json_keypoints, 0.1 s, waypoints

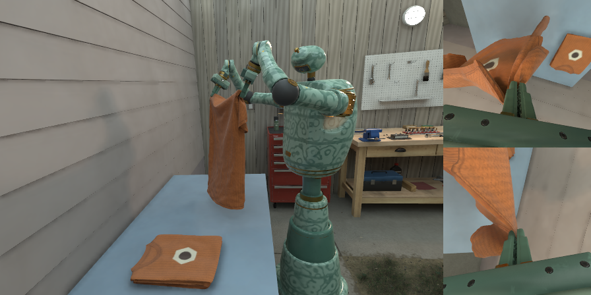R 474 -356 670, 57 13 -81, 79 20 58, 2. L 387 29 677, 37 -36 -86, 40 89 -20, 3. Base. Camera 680 1123 723, -15 -95 -25, -98 18 -7
{"right": {"points": [405.7, -371.5, 768.0, 465.1, -358.6, 663.9, 482.8, -354.0, 677.0]}, "left": {"points": [342.6, 72.2, 779.9, 391.2, 39.7, 674.4, 381.8, 19.0, 679.1]}, "base": [0.0, 0.0, 0.000]}

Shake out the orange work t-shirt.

{"right": {"points": [441.6, -361.3, 786.9, 500.5, -347.8, 682.7, 516.5, -343.7, 694.3]}, "left": {"points": [377.6, 82.9, 797.3, 424.5, 48.6, 691.8, 416.5, 30.7, 696.0]}, "base": [0.1, -0.1, 0.001]}
